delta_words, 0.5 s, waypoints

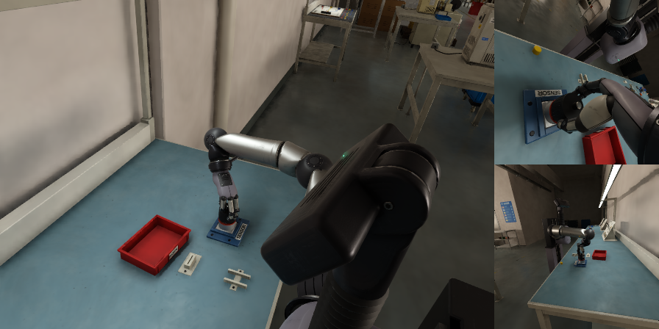R 10 640 742, 0 100 0, 37 0 -93, 49, tips 13 7 105, 20 70 106, 6 69 105, -9 34 56. Base. Camera 1515, 5 54 84, 99 -10 0

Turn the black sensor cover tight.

R right 1 down 2 away 1 cw 44 close 18t500510499i499494499m500493498r500500499 B500501500
